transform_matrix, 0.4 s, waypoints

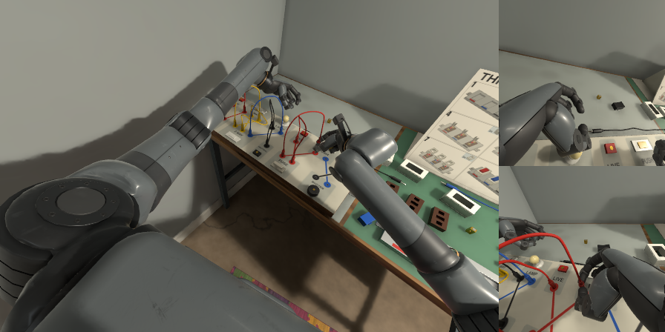R 612 45 881, 7 66 -75, 96 -26 -14, 0, tips 17 34 107, 25 54 109, 6 45 63, -14 43 57. L 741 174 905, -26 -75 -61, -96 13 25, 10, tips 17 -28 108, 26 -64 109, 6 -44 75, -13 -40 66. Base. Head 28 52. Camera 116 35 1333, 54 29 -79, 47 -88 0
right matrix: 0.287 0.956 0.066 0.612 0.706 -0.258 0.659 0.045 0.647 -0.143 -0.749 0.881; gripper: 0.000; thumb: 0.017 0.034 0.107; index: 0.025 0.054 0.109; middle: 0.006 0.045 0.063; ring: -0.014 0.043 0.057
left matrix: 0.106 -0.960 -0.259 0.741 -0.652 0.129 -0.747 0.174 0.751 0.248 -0.613 0.905; gripper: 0.010; thumb: 0.017 -0.028 0.108; index: 0.026 -0.064 0.109; middle: 0.006 -0.044 0.075; ring: -0.013 -0.040 0.066
base: 0.000 0.000 0.000
head: 0.490 0.908

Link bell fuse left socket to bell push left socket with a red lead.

right matrix: 0.288 0.955 0.067 0.611 0.706 -0.259 0.659 0.043 0.647 -0.142 -0.749 0.868; thumb: 0.021 0.046 0.102; index: 0.024 0.040 0.099; ring: -0.013 0.043 0.057
left matrix: 0.106 -0.960 -0.259 0.742 -0.652 0.129 -0.747 0.174 0.750 0.248 -0.613 0.905; index: 0.025 -0.065 0.109; ring: -0.013 -0.041 0.067
